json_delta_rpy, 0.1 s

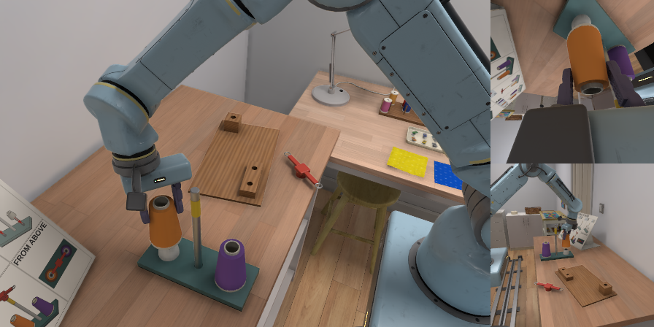R 562 165 132, -19 15 -97, -64 -77 0, 45. Camera 279 464 587, 28 -70 -65, -91 -41 6

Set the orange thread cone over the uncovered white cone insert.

{"arm": {"position": {"x": 0.0, "y": 0.1, "z": -9.7}, "grip": 0.58}}
